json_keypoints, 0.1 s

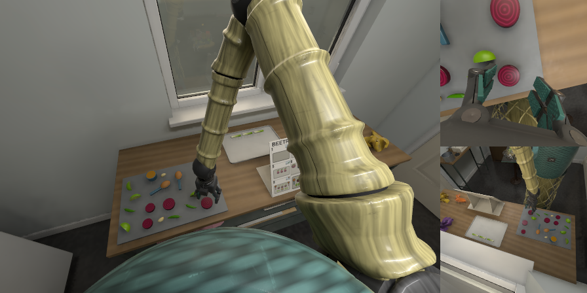R 481 -58 83, 0 -2 -100, -49 -87 2, 73. Base. Head -15 48. Camera 126 -18 816, 65 -17 -74, -26 -97 0
{"arm": {"points": [481.4, -56.0, 203.2, 503.9, -17.2, 82.6, 457.9, -98.4, 84.0]}, "base": [0.0, 0.0, 0.000], "head": [-0.261, 0.838]}

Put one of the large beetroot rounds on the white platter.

{"arm": {"points": [474.9, -45.3, 184.5, 497.1, -5.3, 64.2, 451.9, -87.0, 64.9]}, "base": [0.2, 0.0, 0.000]}
